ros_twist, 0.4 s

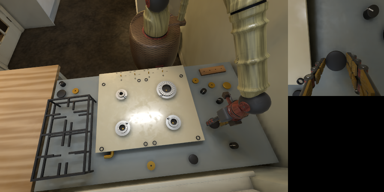R 685 178 64, 0 0 -100, 2 100 0, 56. Base. Camera 781 -193 747, -42 5 -91, 18 98 -4

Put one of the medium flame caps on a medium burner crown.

twist: {linear: {x: -0.038, y: -0.189, z: 0.088}, angular: {x: 0.00, y: -0.01, z: -0.02}}
gripper: {position: 0.046}
cmd_vel: {linear: {x: 0.000, y: 0.000}, angular: {z: 0.000}}
